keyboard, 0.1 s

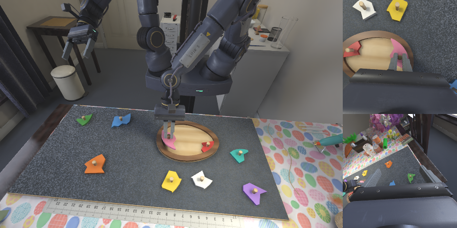R -366 299 613, -16 52 -84, -91 25 32, 110. L 4 516 398, -2 92 -38, -100 0 5, 13. Base. Camera 593, 2 71 71, 100 -3 0

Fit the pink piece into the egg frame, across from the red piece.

L> d1 f5 i2 x13
